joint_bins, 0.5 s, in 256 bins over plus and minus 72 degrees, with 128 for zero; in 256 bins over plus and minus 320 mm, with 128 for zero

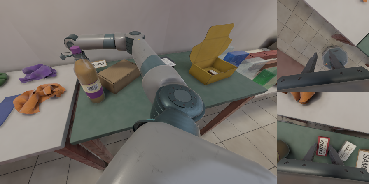R joints 94 53 -94 84 92 -90 -14, 664 -414 13, 0 0 -100, 72 -70 0, 49. L joints 111 46 -88 125 112 -96 81, 458 199 158, 0 1 -100, 0 -100 -1, 49. Torso joints 586. Base. Head -63 46. Camera 92 -73 468, 31 -62 -72, -89 -45 0

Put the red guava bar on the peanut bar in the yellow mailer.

129 128 129 128 129 126 128 90 127 128 127 129 127 129 128 98 131 128 128 128 128 128
